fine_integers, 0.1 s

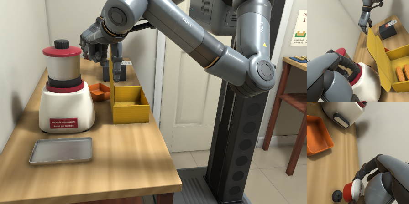R 547 -237 139, 28 -31 -91, 69 72 -4, 23, tips 16 18 123, 26 70 125, 6 45 63, -14 42 56. L 486 265 229, 2 -15 -99, -43 89 -15, 56, tips 17 3 124, 28 -96 125, 6 -44 75, -13 -40 67. Base. Camera 519 987 462, -21 -88 -42, -98 20 5
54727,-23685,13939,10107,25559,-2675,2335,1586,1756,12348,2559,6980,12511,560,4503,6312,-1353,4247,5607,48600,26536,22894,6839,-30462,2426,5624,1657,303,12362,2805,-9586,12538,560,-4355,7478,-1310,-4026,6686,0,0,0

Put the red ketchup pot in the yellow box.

54706,-23683,13973,10100,25554,-2677,819,1776,2752,12146,2463,5917,12275,560,4459,6337,-1337,4204,5628,48559,26539,22916,6840,-30468,2426,5633,1683,316,12365,2807,-9584,12536,560,-4360,7441,-1317,-4035,6707,-1623,-8,123
